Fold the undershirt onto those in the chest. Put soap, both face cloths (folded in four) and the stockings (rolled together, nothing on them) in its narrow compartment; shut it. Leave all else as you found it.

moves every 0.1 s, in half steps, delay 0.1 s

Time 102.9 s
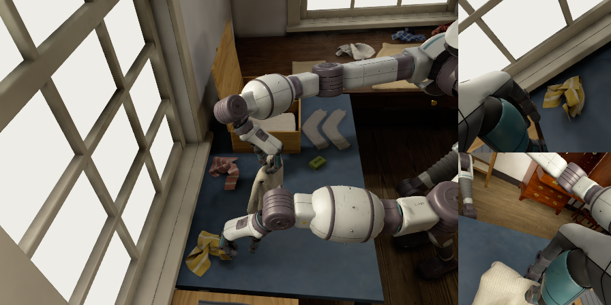C542 R510727479500600500583500444000t520541653i534560654m506563655e570697553 L483750412500600500599500487031t521468653i530416654m506417655e621711406

R498458521500528498500
R498460521498528498500
R501464524498528500500
R502466526498528500500i495484493
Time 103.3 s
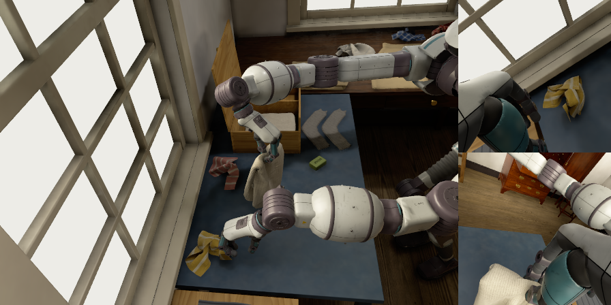C542 R509717483500600501571500429000t520541653i533560654m506563655e568695565 L483750412500600500599500487031t521468653i530416654m506417655e621711406

R502466528500526500500
R502468528500526500500e495490561
R502472528500528500500
R503474530498528498500m500489495
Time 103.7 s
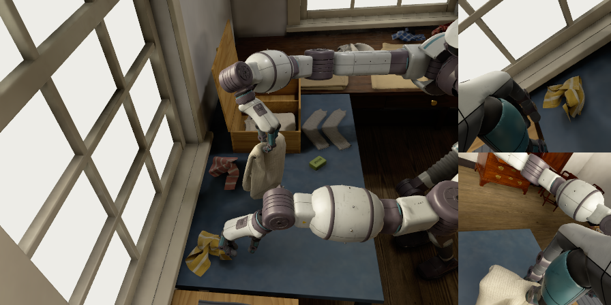C542 R510711488500600501556501417000t519541653i532560654m506563655e566695578 L483750412500600500599500487031t521468653i530416654m506417655e621711406

R501472533498528498500
R501474533500528500500
R501476533500528500500t506529491
R503478532500528500500
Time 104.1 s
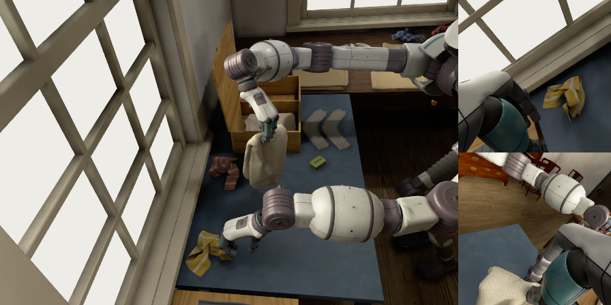C542 R510706494500600500539500408000t518541653i532560654m504562655e566694591 L483750412500600500599500487031t521468653i530416654m506417655e621711406

R502480534500528500500e507490560
R502480536498528500500t506529490
R500480537498526498500
R498482539498526498500
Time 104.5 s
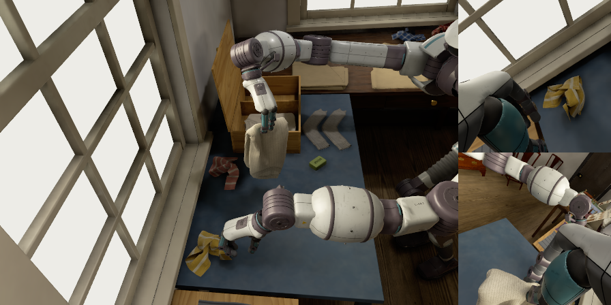C542 R511701501500600500520500402000t518541654i532560654m504563656e568692603 L483750412500600500599500487031t521468653i530416654m506417655e621711406

R498482539498528500500
R499482543498528500500
R500482545498528500500
R498482546496528499500e515494560
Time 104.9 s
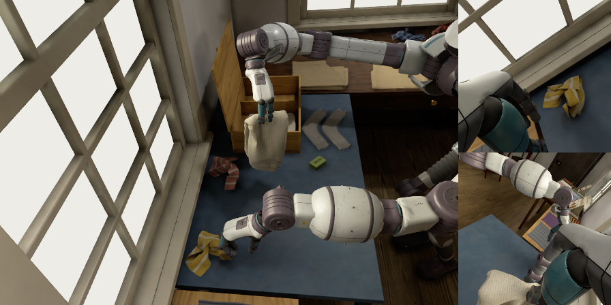C542 R511698509500600499501499400000t518541653i532560654m504563656e570692614 L483750412500600500599500487031t521468653i530416654m506417655e621711406

R498484546496528501500e519490559
R498488548496526501500e519494557
R499490543498522500500e520500551
R498492537498520500500e518498543
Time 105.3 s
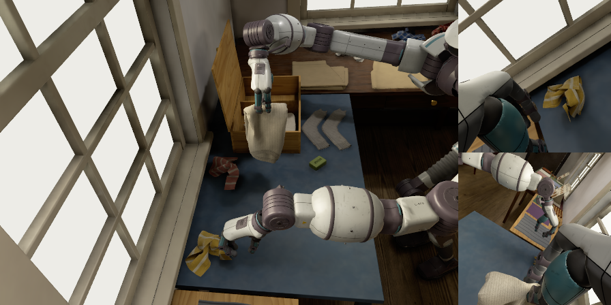C542 R511695518499600496482496402000t517541653i532559654m504563656e574691626 L483750412500600500599500487031t521468653i530416654m506417655e621711406

R498496527498516500500
R500498518498510500500
R500498508500506500500
R498498502
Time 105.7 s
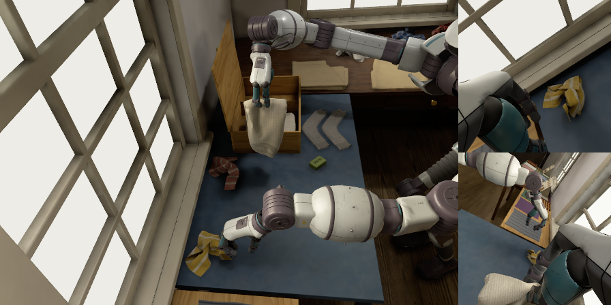C542 R510694524498600495471495404000t517541653i532559654m504563656e577691633 L483750412500600500599500487031t521468653i530416654m506417655e621711406

Rt507529490
hold
hold
hold
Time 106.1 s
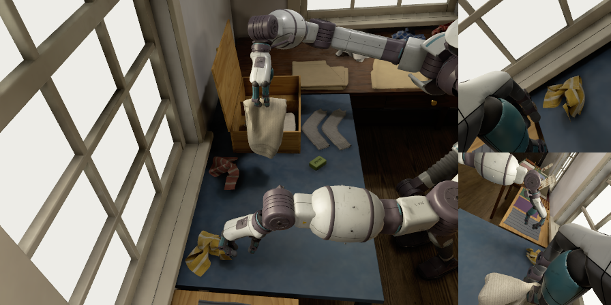C542 R510694525498600495470495405000t517541653i532559654m504563656e577691633 L483750412500600500599500487031t521468653i530416654m506417655e621711406

hold
hold
hold
hold
